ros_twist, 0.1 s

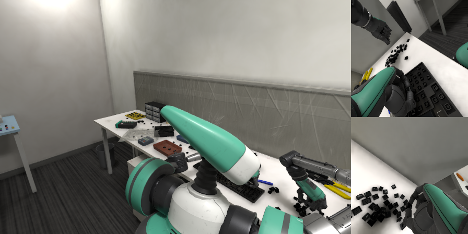R 534 -289 81, 1 1 -100, -22 -98 -1, 4, tips 18 33 106, 19 59 108, 6 45 64, -10 42 58, -22 41 52. L 591 -30 26, 3 -1 -100, 22 98 -1, 3, tips 18 -33 106, 18 -59 108, 6 -44 65, -10 -42 57, -22 -41 53. Base. Camera -283 -195 702, 76 56 -33, 59 -81 -1

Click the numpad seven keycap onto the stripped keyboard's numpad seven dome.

right_twist: {linear: {x: 0.000, y: 0.000, z: 0.000}, angular: {x: 0.00, y: 0.00, z: 0.00}}
right_gripper: {position: 0.000}
right_thumb: {thumb_x: 0.000, thumb_y: 0.000, thumb_z: 0.000}
right_index: {index_x: 0.000, index_y: 0.000, index_z: 0.000}
right_middle: {middle_x: 0.000, middle_y: 0.000, middle_z: 0.000}
right_ring: {ring_x: 0.000, ring_y: 0.000, ring_z: 0.000}
right_little: {little_x: 0.000, little_y: 0.000, little_z: 0.000}
left_twist: {linear: {x: 0.003, y: 0.004, z: -0.035}, angular: {x: -0.02, y: 0.00, z: 0.00}}
left_gripper: {position: 0.000}
left_thumb: {thumb_x: 0.000, thumb_y: 0.000, thumb_z: 0.000}
left_index: {index_x: 0.000, index_y: 0.000, index_z: 0.000}
left_middle: {middle_x: 0.000, middle_y: 0.000, middle_z: 0.000}
left_ring: {ring_x: 0.000, ring_y: 0.000, ring_z: 0.000}
left_little: {little_x: 0.000, little_y: 0.000, little_z: 0.000}
cmd_vel: {linear: {x: 0.000, y: 0.000}, angular: {z: 0.00}}
